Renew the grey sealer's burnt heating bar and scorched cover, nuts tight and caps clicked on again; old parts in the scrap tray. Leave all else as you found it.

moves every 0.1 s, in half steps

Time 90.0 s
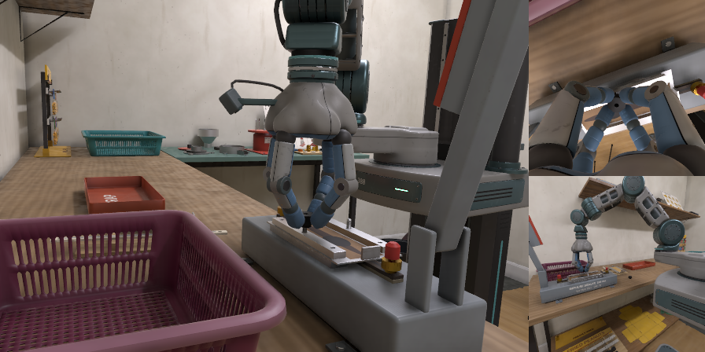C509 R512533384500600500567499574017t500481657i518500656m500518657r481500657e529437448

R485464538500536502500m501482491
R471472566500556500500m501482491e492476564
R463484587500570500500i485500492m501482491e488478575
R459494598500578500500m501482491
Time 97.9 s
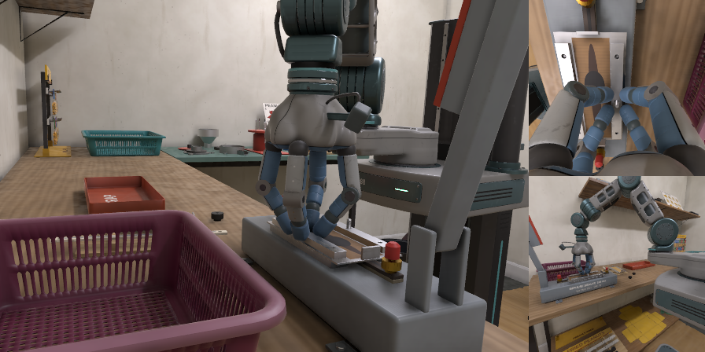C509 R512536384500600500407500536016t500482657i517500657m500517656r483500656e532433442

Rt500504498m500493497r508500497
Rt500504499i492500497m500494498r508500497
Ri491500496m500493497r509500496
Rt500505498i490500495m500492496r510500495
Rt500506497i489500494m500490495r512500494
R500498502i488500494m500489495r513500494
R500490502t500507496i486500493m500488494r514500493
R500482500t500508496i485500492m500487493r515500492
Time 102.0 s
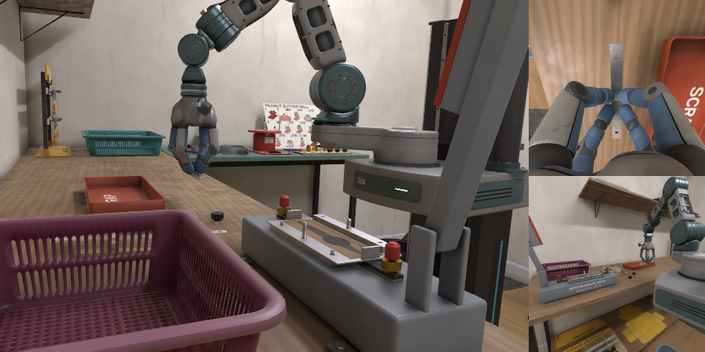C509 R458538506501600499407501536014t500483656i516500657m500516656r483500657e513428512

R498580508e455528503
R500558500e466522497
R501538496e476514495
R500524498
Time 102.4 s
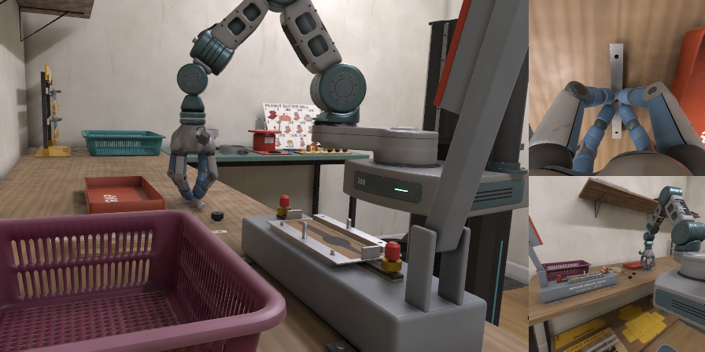C509 R458552507501600500407501536014t500483656i516500657m500516656r483500657e505433512

R502512500
hold
hold
hold
R500500500
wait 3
Rt500511494i481500489m500482490r520500489
Rt500504497i490500494m500491495r510500494
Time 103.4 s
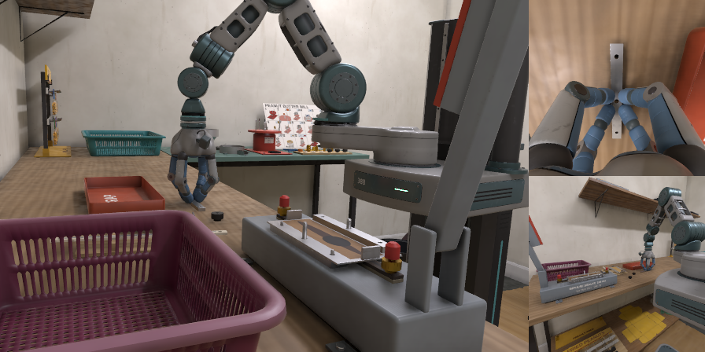C509 R458553507500600500407500536014t500483656i516500657m500516656r483500657e504433512

Rt500495500i503500499m500504499r497500499
Rt500491502i510500501m500510502r491500501
Rt500490502i511500501m500511502r489500501
Rt500494502i509500502m500508502r492500502
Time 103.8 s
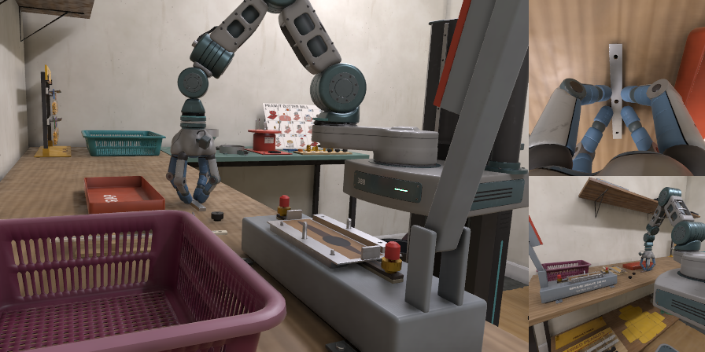C509 R458553507500600500407500536029t500475657i523500657m500524657r477500657e504433512

Rt500498500i503500500
Ri501500500
R500494498m500499500
R500480498m500499500r501500500
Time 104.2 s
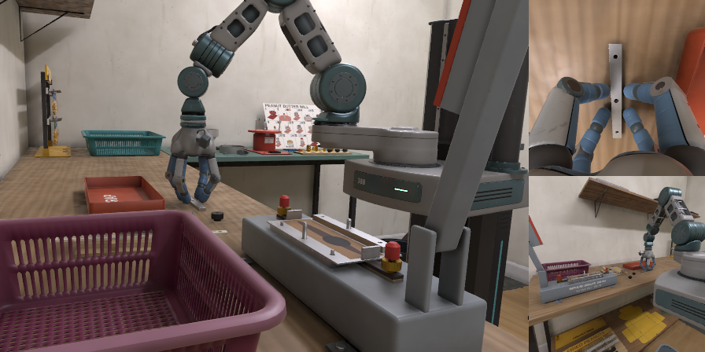C509 R458553507500600500407500536034t500473657i527500657m500527658r473500658e505433512

R500460500
R500440500
R503424494
R512414480
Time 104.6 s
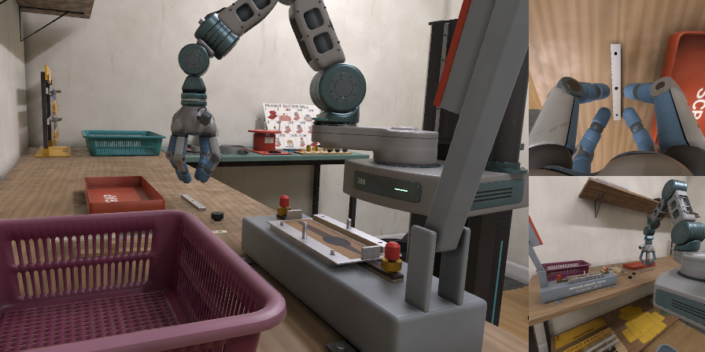C509 R458538506500600500407500536034t500473657i527500657m500526658r474500658e512428512

R524416460
R539436436
R548462420
R554484411
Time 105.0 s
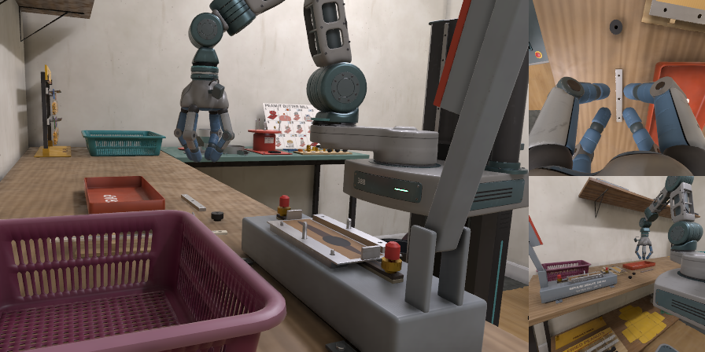C509 R467526491500600500407500536034t500473657i527500657m500526658r474500658e525423508

R554496409
R555500407
R557500407e519496475
R556500409e517498477
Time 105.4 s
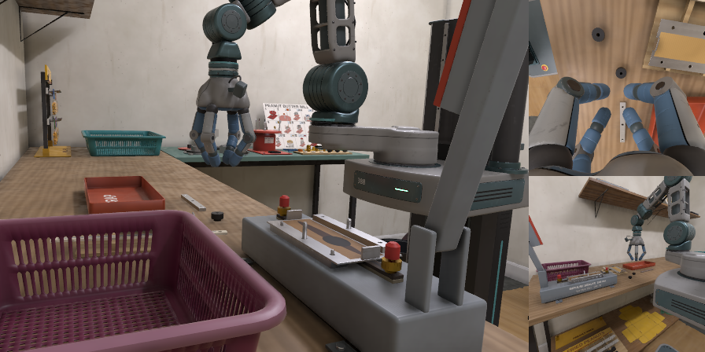C509 R479526471500600500407500536034t500473657i527500657m500526658r474500658e531422502

R554500411e514498472
R555500407
R557500407
R556500409
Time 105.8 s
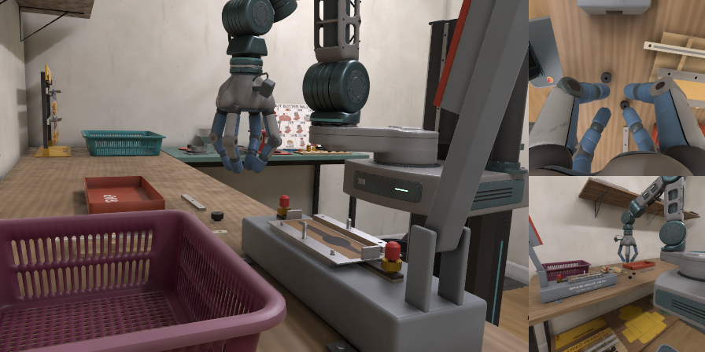C509 R491526451500600500407500536034t500473657i527500657m500526658r474500658e534422495

R554500409
R554500409
R554500409500500500500
R554500409
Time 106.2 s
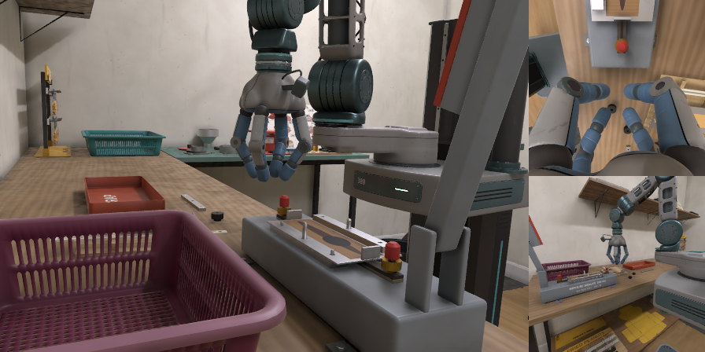C509 R501526434500600500407500536034t500473657i527500657m500526658r474500658e535422484

R556500409
R556500409
R554500409
R554500409
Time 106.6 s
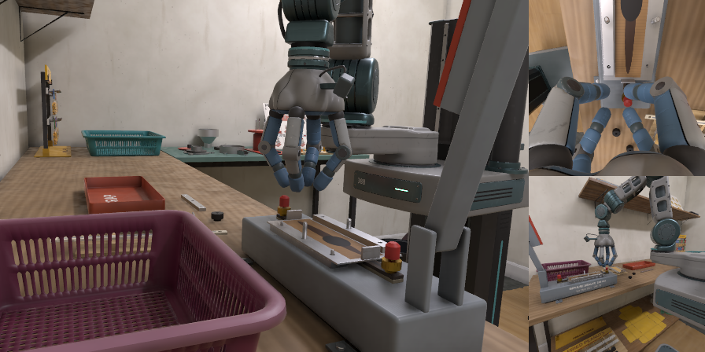C509 R515526411500600501407500536034t500473657i527500657m500526658r474500658e537423470

R554502411
R553504415
R545506423e507514442
R533510443
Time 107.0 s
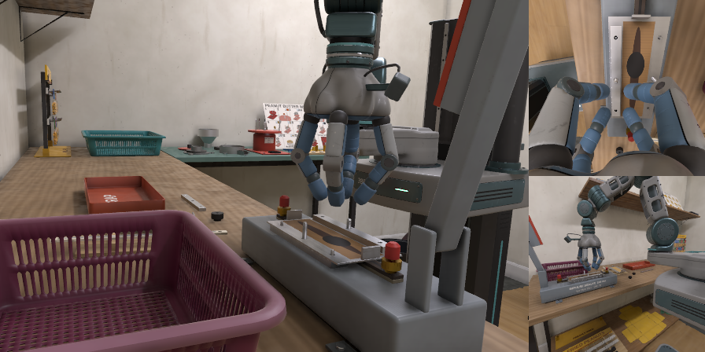C509 R526527394500600501407500536034t500473657i527500657m500526658r474500658e539425455

R519512467
R509506485
hold
hold
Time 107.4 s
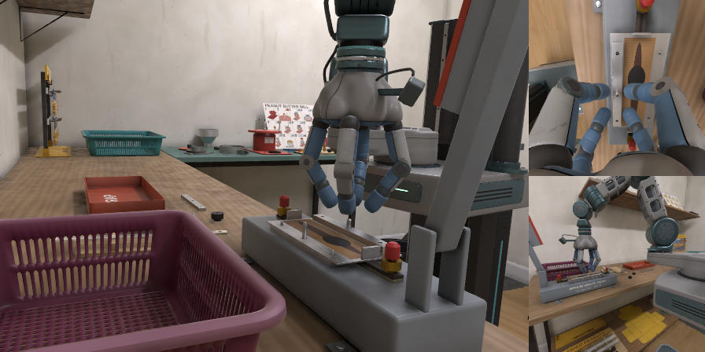C509 R527529391500600500407500536034t500473657i527500657m500526658r474500658e540427451

hold
R500514500
R498528500
R498528500
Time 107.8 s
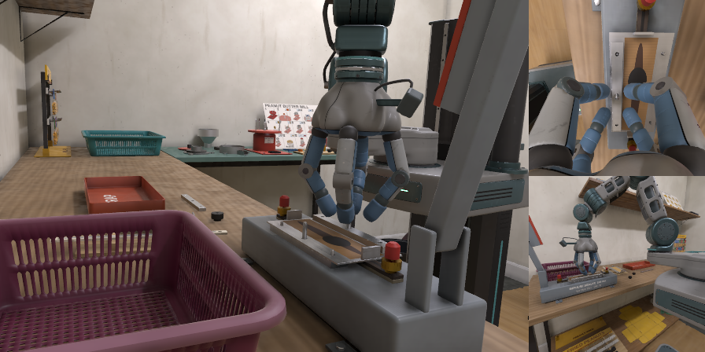C509 R527532391500600500407500536034t500473657i527500657m500526658r474500658e540427450

R500522502
R500518502
R500516500
R500510500
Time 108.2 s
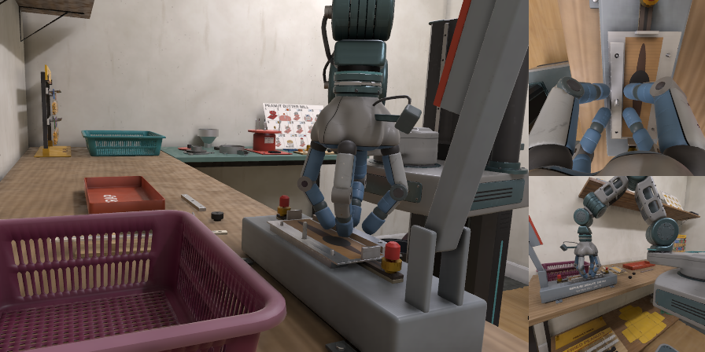C509 R527536391500600500407500536034t500473657i527500657m500526658r474500658e539428448

hold
hold
hold
Rt500505500i496500500m500494500r506500500
hold
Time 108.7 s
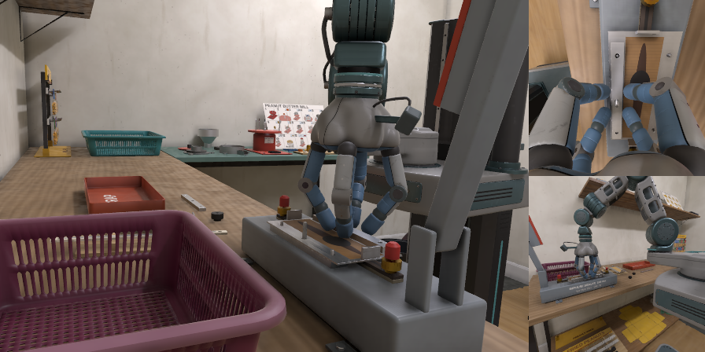C509 R527536391500600500407500536029t500476657i525500657m500524658r476500658e539428448

Rt500505500i496500500m500494500r506500500
Rt500505500i496500500r506500499
Rt500505500i496500500m500500499r501500499
Rt500499500i495500500
Rt500503498i495500498m500492497r508500497
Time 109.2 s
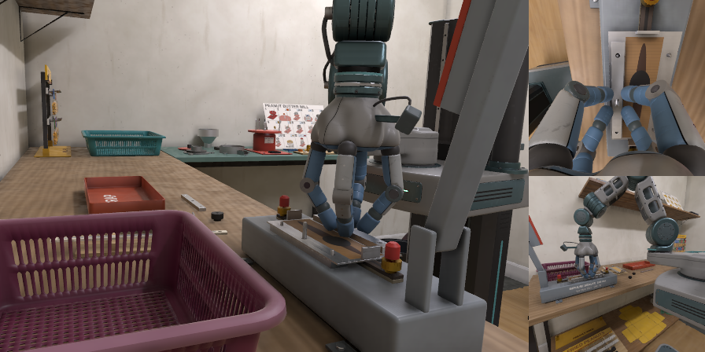C509 R527536391500600500407500536023t500480658i521500658m500522658r479500658e539428448

Rt500505497i493500496m500488496r511500496
Rm500490497
Rm500493497
Rt500503499i496500498m500492497r507500497
Ri494500498m500491496r509500496
Rt500504498i493500497m500490495r510500495
Rt500505497i492500496m500489494r511500494
R500500500t500506497i491500495m500488494r512500494
R500494500t500507497i490500495m500487493r513500493
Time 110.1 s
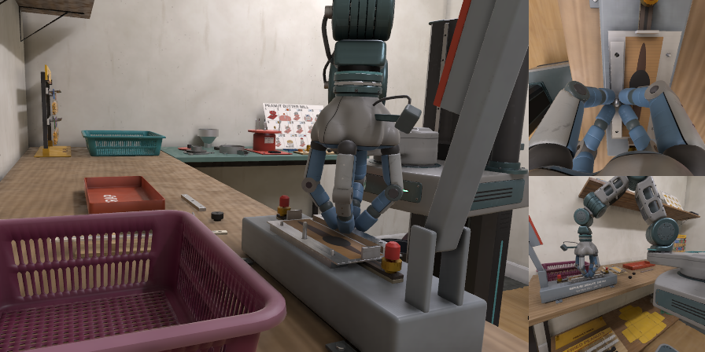C509 R527536391500600500407500536014t500483656i517500655m500517657r483500656e539428448

R500486500i489500494m500485492r515500492
R500478498t500508496i487500493
R500478500t500509496i486500493m500483491r517500491
R500476500t500510495i485500492m500482490r518500490
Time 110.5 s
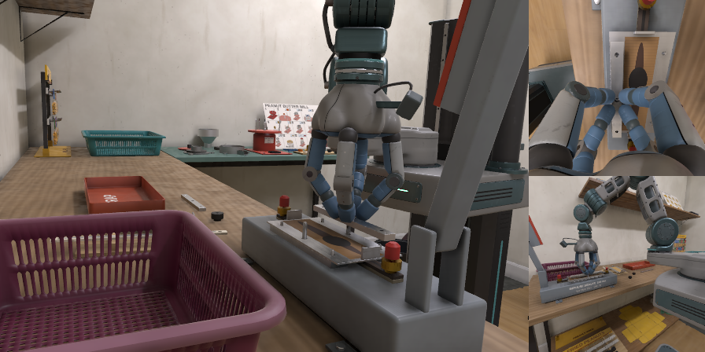C509 R527532391500600500407500536014t500483656i517500656m500517657r484500656e540427450

R500480500i484500491m500481489r519500489
R500490500t500511494i483500490m500480488r520500488
hold
hold
hold
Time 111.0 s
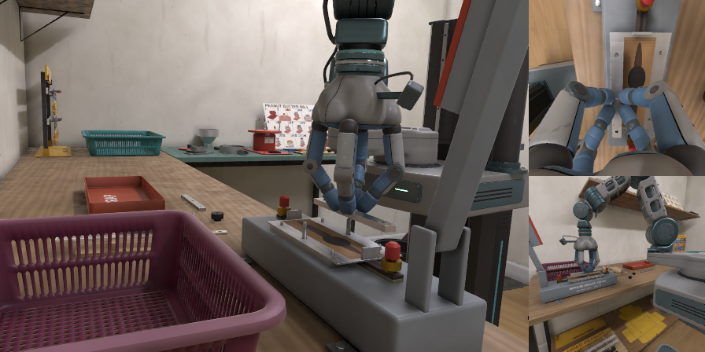C509 R527530391500600500407500536014t500483656i517500655m500517657r484500656e540427451

R493488517
R483476535
R469478563
R461488584
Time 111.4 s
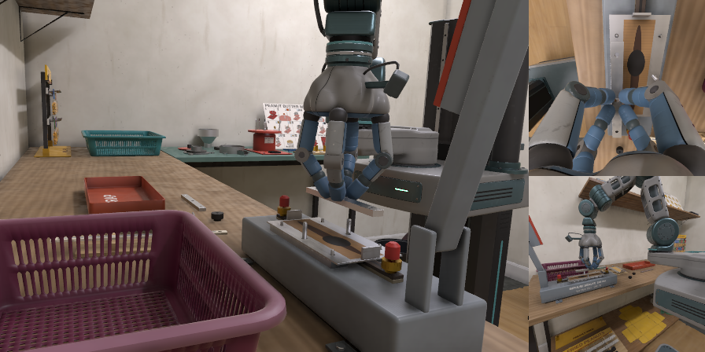C509 R524526398500600500407500536014t500483656i517500655m500517657r484500656e539425459

R457496596
R454498599
R455500597
R455500597
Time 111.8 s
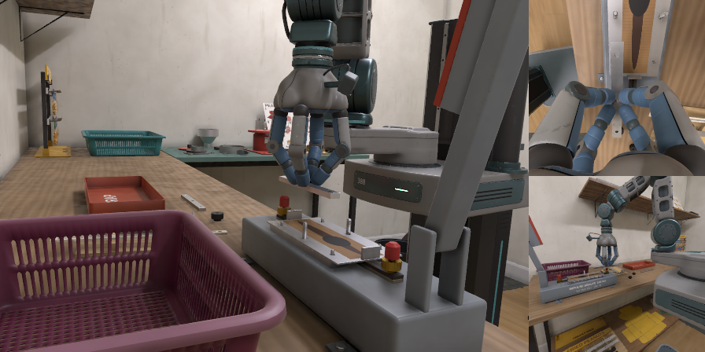C509 R514526419500600500407500536014t500483656i517500655m500517656r484500656e538422476

R455500597
R454500599
R454502599
R455502597
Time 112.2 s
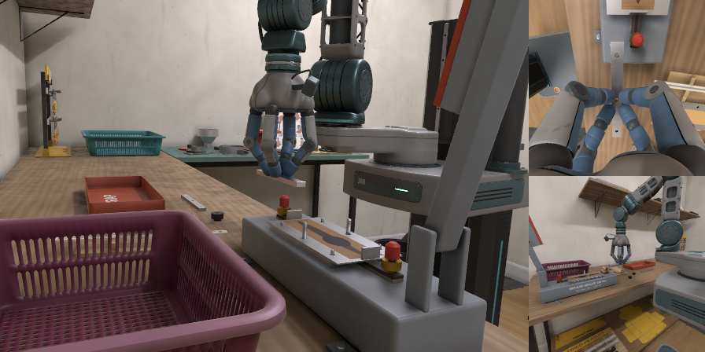C509 R504526441500600500407500536014t500483656i517500655m500517656r484500656e539422491

R455500597e503500558
R455500597e502500553
R457500598
R455502597
